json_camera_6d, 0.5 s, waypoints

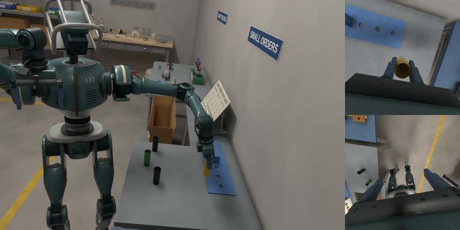R -429 -34 824, -11 89 44, -93 6 -36, 110. L 165 220 1144, 15 89 42, 0 43 -90, 32. Base. Camera 1685, 12 -89 -44
{"right": {"position": [-0.429, -0.034, 0.824], "rotation": [0.347, 0.453, -0.821, -0.931, 0.060, -0.360], "gripper": 0.110}, "left": {"position": [0.165, 0.220, 1.144], "rotation": [0.989, -0.136, -0.060, 0.004, 0.428, -0.904], "gripper": 0.032}, "base": [0.000, 0.000, 0.000]}

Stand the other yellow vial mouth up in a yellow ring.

{"right": {"position": [-0.429, -0.034, 0.824], "rotation": [0.347, 0.452, -0.822, -0.931, 0.060, -0.360], "gripper": 0.110}, "left": {"position": [0.108, 0.156, 1.258], "rotation": [0.829, -0.381, 0.409, 0.549, 0.420, -0.722], "gripper": 0.001}, "base": [0.000, 0.000, 0.000]}
